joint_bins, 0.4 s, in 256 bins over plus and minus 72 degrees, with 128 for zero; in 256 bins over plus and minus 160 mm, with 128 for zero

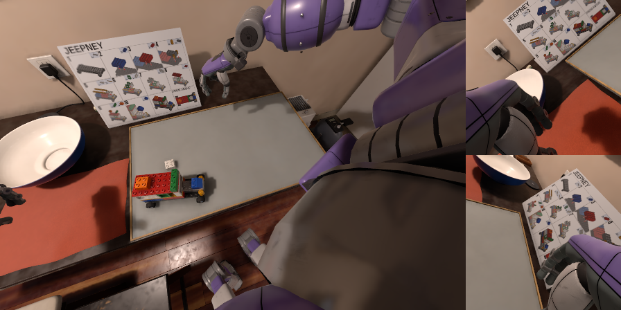R joints 131 72 -122 105 88 -35 3, 516 -297 177, 0 0 -100, 86 50 0, 44, tips 15 17 124, 23 76 125, 6 76 125, -10 41 66. L joints 89 74 -72 104 81 -47 0, 516 303 176, 1 0 -100, -87 50 0, 24, tips 15 -27 124, 24 -67 126, 7 -66 125, -10 -40 66. Torso joints 433. Base. Head -41 61. Camera 135 -43 547, 37 -32 -87, -66 -75 0

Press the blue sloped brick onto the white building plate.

done
